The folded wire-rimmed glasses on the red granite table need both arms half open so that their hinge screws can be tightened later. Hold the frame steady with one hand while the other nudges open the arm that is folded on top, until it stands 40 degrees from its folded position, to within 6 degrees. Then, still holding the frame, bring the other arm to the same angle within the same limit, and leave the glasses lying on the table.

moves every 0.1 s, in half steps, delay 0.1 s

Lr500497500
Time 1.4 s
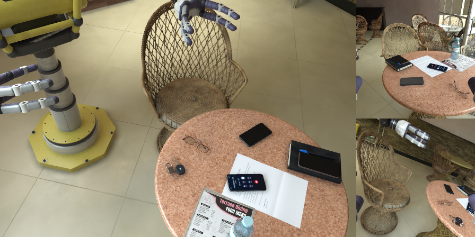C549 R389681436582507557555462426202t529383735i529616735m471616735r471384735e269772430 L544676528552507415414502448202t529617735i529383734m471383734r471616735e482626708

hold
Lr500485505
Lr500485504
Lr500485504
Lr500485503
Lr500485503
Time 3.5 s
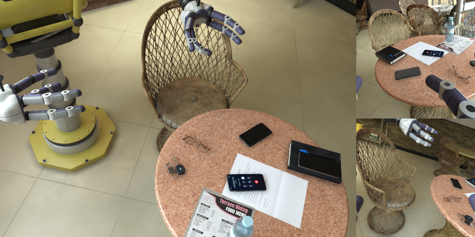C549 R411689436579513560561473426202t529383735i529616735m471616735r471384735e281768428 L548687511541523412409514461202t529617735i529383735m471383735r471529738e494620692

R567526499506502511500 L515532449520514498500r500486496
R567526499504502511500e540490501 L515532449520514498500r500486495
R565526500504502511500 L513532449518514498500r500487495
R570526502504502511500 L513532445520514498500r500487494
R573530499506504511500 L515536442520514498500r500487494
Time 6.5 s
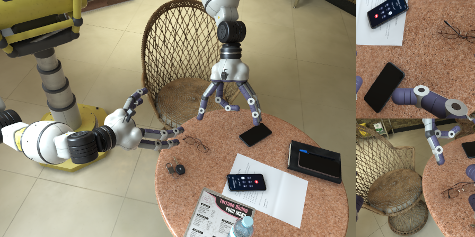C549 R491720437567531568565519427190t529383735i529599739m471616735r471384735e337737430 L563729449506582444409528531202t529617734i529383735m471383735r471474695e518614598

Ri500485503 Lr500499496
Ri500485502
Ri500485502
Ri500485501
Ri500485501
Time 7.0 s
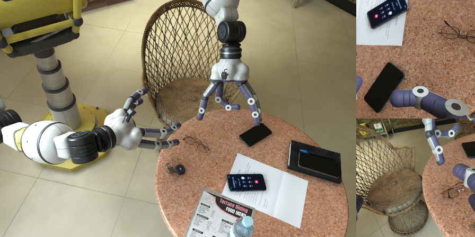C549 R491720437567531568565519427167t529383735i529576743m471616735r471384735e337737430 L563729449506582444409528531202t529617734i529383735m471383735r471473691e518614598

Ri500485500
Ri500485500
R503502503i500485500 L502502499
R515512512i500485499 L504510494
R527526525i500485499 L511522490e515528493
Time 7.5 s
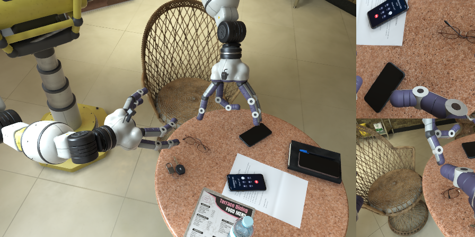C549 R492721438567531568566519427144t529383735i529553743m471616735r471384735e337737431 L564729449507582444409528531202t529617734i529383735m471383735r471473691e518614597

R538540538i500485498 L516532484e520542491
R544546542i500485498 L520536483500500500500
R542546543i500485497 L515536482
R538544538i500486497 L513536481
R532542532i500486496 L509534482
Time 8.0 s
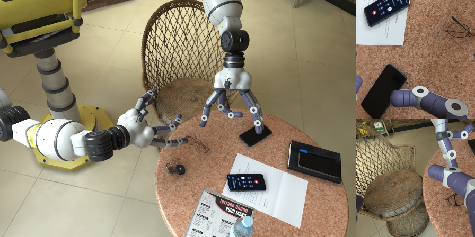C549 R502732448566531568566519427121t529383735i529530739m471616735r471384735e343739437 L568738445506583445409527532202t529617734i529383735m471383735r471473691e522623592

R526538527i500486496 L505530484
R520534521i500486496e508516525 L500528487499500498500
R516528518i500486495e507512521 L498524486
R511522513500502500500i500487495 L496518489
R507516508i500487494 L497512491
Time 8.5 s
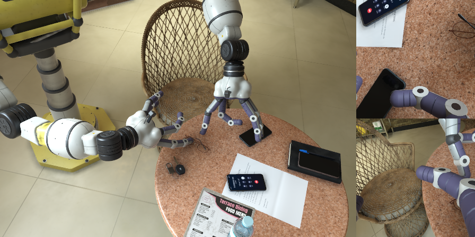C549 R507740454567531568566519427100t529383735i529509733m471616735r471384735e346741442 L568745441506583444409528532202t529617734i529383735m471383735r471473691e523627588

R503512503i500487494 L499508496
Ri500487494 L499506498
Ri500488493
R500500500i500490494
Ri500493495
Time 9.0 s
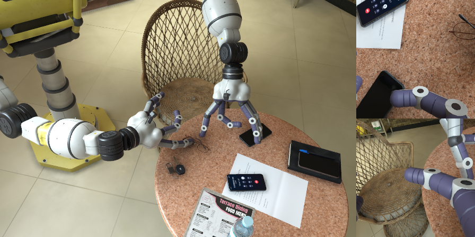C549 R508741454567531567565519427082t529383735i529491723m471616735r471384735e346742443 L568746440506583444409528532202t529617734i529383735m471383735r471473691e523628587

Ri500495495
Ri500496496
R500502500i500497496
R501504502i500497496
R501506502i500497496
R500506500i500497496
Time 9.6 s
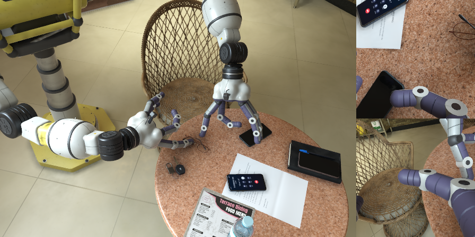C549 R508742454567531567565518426075t529383734i529484716m471617735r471384735e346742443 L568746440506583444409528532202t529617734i529383735m471383735r471473691e523628587

R500506500i500497496
R500506500i500498496
Ri500498496
Ri500498496
Ri500498496
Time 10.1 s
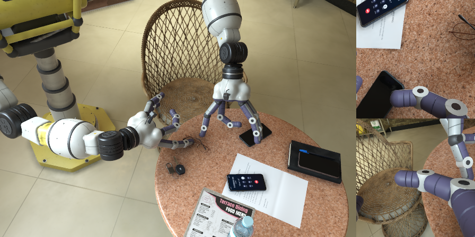C549 R508742454568531567565517426071t529383734i529480709m471616735r471384735e345743443 L568746440506583444409528532202t529617734i529383735m471383735r471473691e523628587

Ri500498496
Ri500498496 L499500498
R500506500i500498496 L496504493
Ri500498496 L491508486
Ri500498496 L490510482
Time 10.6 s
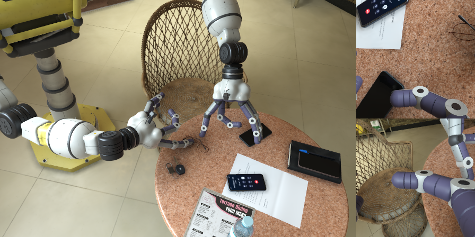C549 R508742454568531567565517426068t529383734i529477703m471616735r471384735e345743443 L567747439506583444409528532202t529617734i529383735m471383735r471473691e522628586

Ri500498496 L491508484
Ri500499496 L492504488
R500506500i500499496 L493502492498502501500
Ri500499496 L496500493
Ri500499496 L497498497
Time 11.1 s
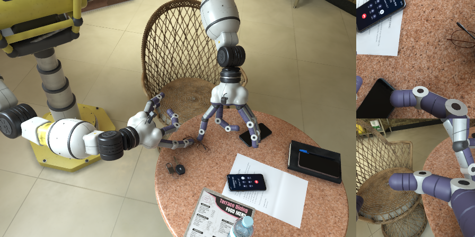C549 R508742454568531567565517426066t529383734i529475697m471616735r471384735e345743443 L565748436506583444410528532202t529617734i529383735m471383735r471473691e522629583

Ri500499496 L497492497
Ri500499496 L496488499
L498484501
L497482503
R498508501 L495480504
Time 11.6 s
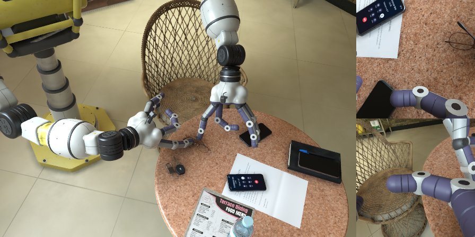C549 R508742454568531567565517426064t529383734i529473691m471616735r471384735e345743443 L564745436506582443410529532202t529617735i529383735m471383735r471473691e522627584

L493482504
R500506500 L491482505
L491482505
R500506500 L491484505
L493488504
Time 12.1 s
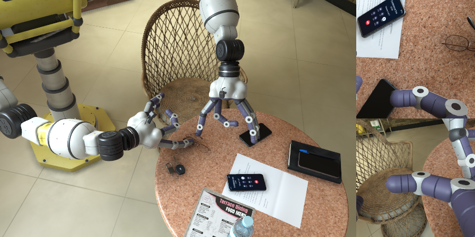C549 R508742454568531567565517426064t529383734i529473691m471616735r471384735e345743443 L562740437506582443410529532202t529617735i529383735m471383735r471473691e521623586

L495492504
L497496503
L498500501
L498500501
hold
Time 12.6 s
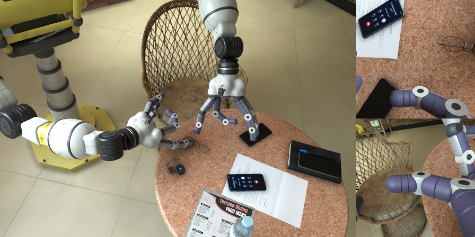C549 R508742454568531567565517426064t529383734i529473691m471616735r471384735e345743443 L561739438506582443410528532202t529617735i529383735m471383735r471473691e520622587

hold
hold
L496498501
L493492504
L491490505
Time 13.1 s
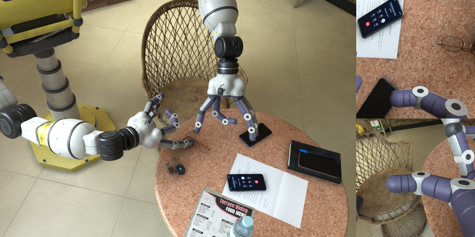C549 R508742454568531567565517426064t529383734i529473691m471616735r471384735e345743443 L560738438506582444410528532202t529617735i529383735m471383735r471473691e520621588

L493492504
L500500506
L505510509
L510524511
L510534511
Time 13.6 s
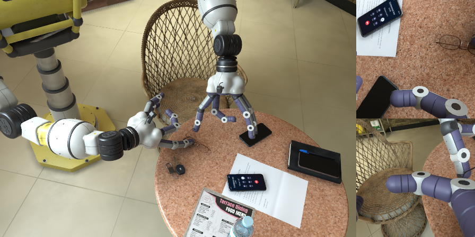C549 R508742454568531567565517426064t529383734i529473691m471616735r471384735e345743443 L560739440506582444410528532202t529617735i529383735m471383735r471473691e520621589

L508538504
L503538497
L497532492
L493520492
L491510490
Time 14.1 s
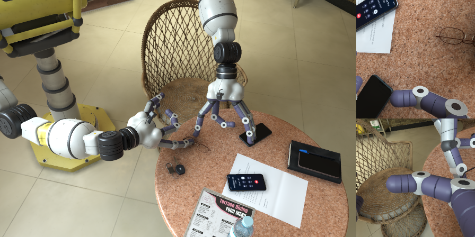C549 R508742454568531567565517426064t529383734i529473691m471616735r471384735e345743443 L560747440505582443410528532202t529617735i529383735m471383735r471473691e522625587

L491508490
L493504492
L496500493
L496496495
R500508500 L499494496
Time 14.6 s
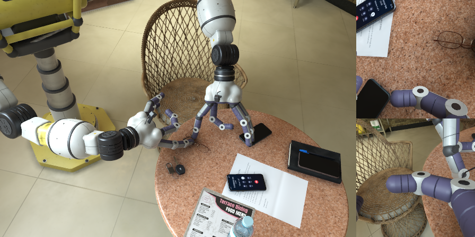C549 R508742454568531567565517426064t529383734i529473691m471616735r471384735e345743443 L559748438506582444410528532202t529617735i529383735m471383735r471473691e521625585

L501488497
L503484497
L503482497
L503484497
L504494501500498500500
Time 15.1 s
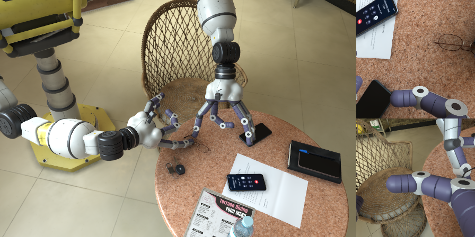C549 R508742454568531567565516426064t529383734i529473691m471616735r471384735e345743443 L559744438506582444410528533202t529617735i529383735m471383735r471473691e521624586

L504508505
L501520504
L499520498
L498508494
L498492494
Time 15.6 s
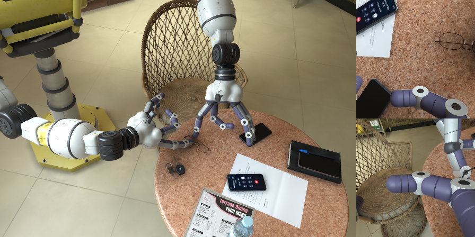C549 R508742454568531567565516426064t529383734i529473691m471616735r471384735e345743443 L559747437506582444410528532202t529617735i529383735m471383735r471473691e521625585

L503476495
L508466493
L513458489
L516458486
L522458482
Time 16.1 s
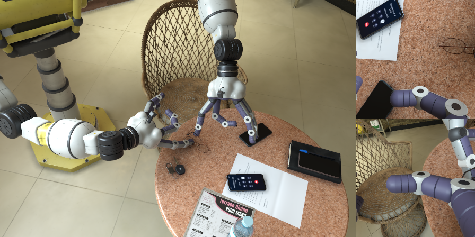C549 R508742454568531567565516426064t529383734i529473691m471616735r471384735e345743443 L562738435506582444410528532202t529617735i529383735m471383735r471473691e520623585

L522466484
L522474484
L518480485
L515486489
L513490494
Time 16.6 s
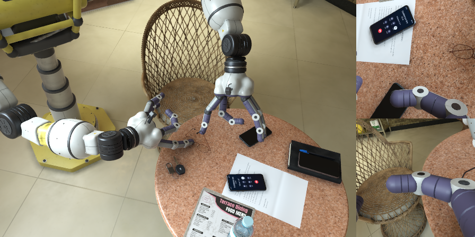C549 R508742454568531567565516426064t529383734i529473691m471616735r471384735e345743443 L567731432506583444410528532202t529617735i529383735m471383735r471473691e520624583

L511498507
L508504523
L494506540e501482535
L476506548
R498506501 L455508549
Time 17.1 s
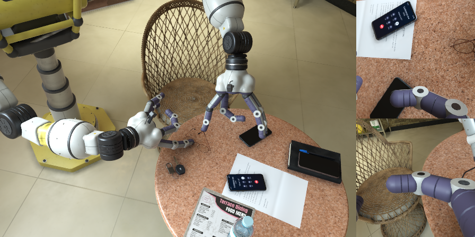C549 R508742454568531567565516426064t529383734i529473691m471616735r471384735e345743443 L566731438506582443410529532202t529617735i529383735m471383735r471473691e520621589

L441510545
L443508525
L455502504e492484503
L472502490e502504493
R500508500 L485502488e506512494
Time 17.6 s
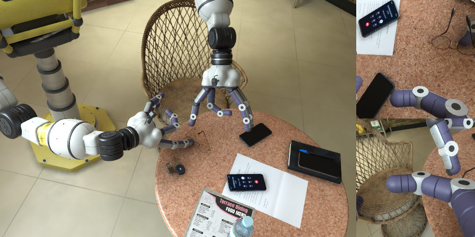C549 R508742454568531567566517426064t529383734i529473691m471617735r471384735e345743443 L554733443507582443410529531202t529617735i529383735m471383735r471473691e518614594

L494502489
hold
L500502500
hold
hold
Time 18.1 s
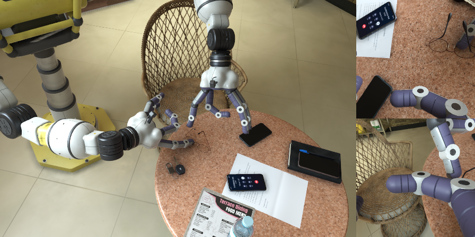C549 R508742454568531567565516426064t529383734i529473691m471617735r471384735e345743443 L553733442506582444410528532202t529617735i529383735m471383735r471473691e518616593

hold
L507502496
L511502490
L515504489
L513504489
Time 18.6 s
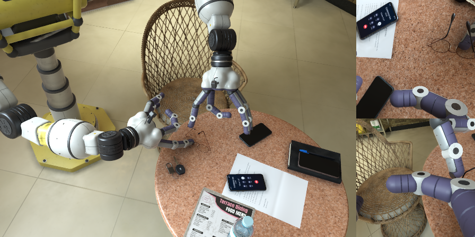C549 R508742454568531567565516426064t529383734i529473691m471617735r471384735e345743443 L555733441506582444410528532202t529617735i529383735m471383735r471473691e519617592

L512506492
L510506492
L507504496
L506502498
L504498507
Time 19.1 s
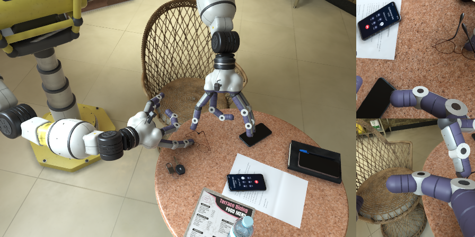C549 R508742454568531567565516426064t529383734i529473691m471617735r471384735e345743443 L557734439506583444410528532202t529617735i529383735m471383735r471473691e520619591

L506496517
L520494516
L536496507
L556498479
L570496456
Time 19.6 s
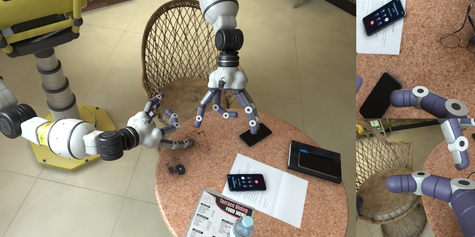C549 R508742455568531567565516426064t529383734i529473691m471617735r471384735e345743443 L564733441506582444410528532202t529617735i529383735m471383735r471473691e522623592

L570498443
L558502441
L533502447
R499506498 L508502455
L489500472
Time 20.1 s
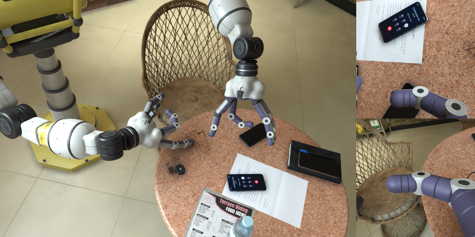C549 R508743454568531567565516426064t529383734i529473691m471616735r471384735e345743443 L575733428504583444409527533202t529617735i529383735m471383735r471473691e522634577

L480502485
L479506501
L481506506
L485508511
L487508511
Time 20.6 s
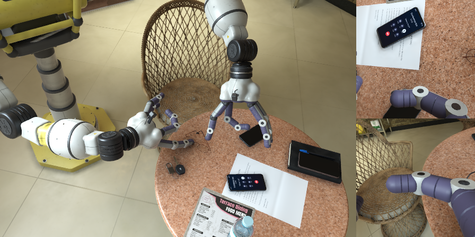C549 R508742454568531567566516426064t529383734i529473691m471616735r471384735e345743443 L571734427507582444410529532202t529617735i529383735m471383735r471473691e521630578

L488508508
L493504504
L495504504
L499504503
L506498506
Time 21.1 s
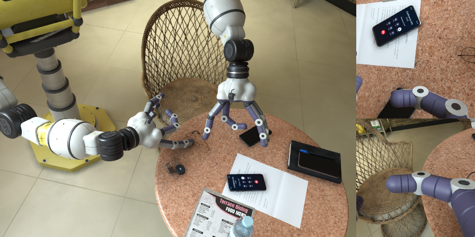C549 R508742454568531567566516426064t529383734i529473691m471616735r471384735e345743443 L569735428506582444410529532202t529617735i529383735m471383735r471473691e521629580

L516492510
L521486520
L523484530
L520484535
L517488532
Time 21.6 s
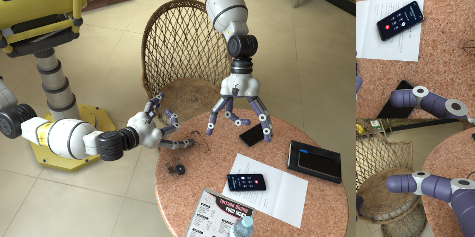C549 R508742454568531567566516426064t529383734i529473691m471616735r471384735e345743443 L573731434506582444410529532202t529617735i529383735m471383735r471473691e523629585

L508494518
hold
hold
hold
hold
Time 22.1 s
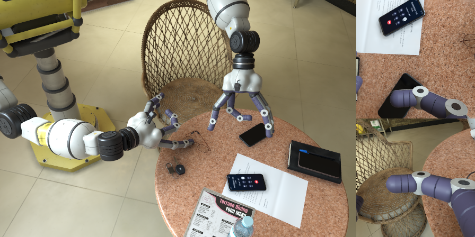C549 R508742454568531567566516426064t529383734i529473691m471616735r471384735e345743443 L574731437506582444410528532202t529617735i529383735m471383735r471473691e523629588

R502498499 L501494504
R502492499 L501488508
R502486499 L499478515
R499482496 L498472520
R491480490 L499466522
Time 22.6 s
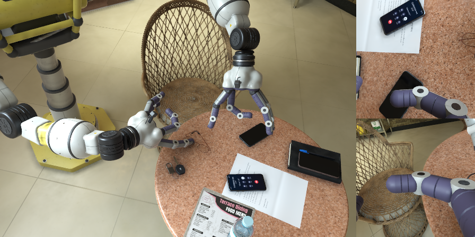C549 R508740454567531567565518427064t529383734i529473691m471616735r471384735e346741442 L574727439506582443410529532202t529617735i529383735m471383735r471473691e523626591

R482480483 L497464524
R472482471 L496464525
R462484462 L497464524
R453484454 L497464524
R449486447e473504475 L497466524
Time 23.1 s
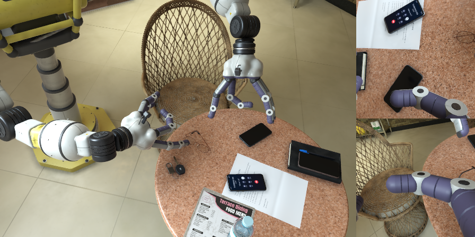C549 R500736446568531567565519426064t529383734i529473691m471616735r471384735e340742437 L574718446506582443410529532202t529617735i529383735m471383735r471473691e522621598

R450488449e475502477 L498470520
R453492454e478502478 L499476517
R463494464 L499486511
R472496473 L500490506
R487496487500498500500
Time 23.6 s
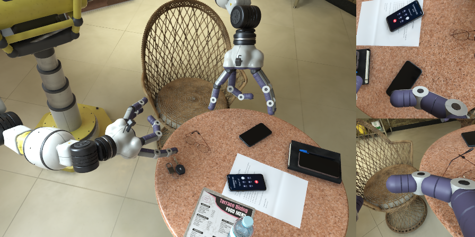C549 R489733435568531567565518426064t529383734i529473691m471616735r471384735e333743432 L573712450506582443410529532202t529617735i529383735m471383735r471473691e522619603

R496500495 L500498500
hold
hold
hold
L500502500
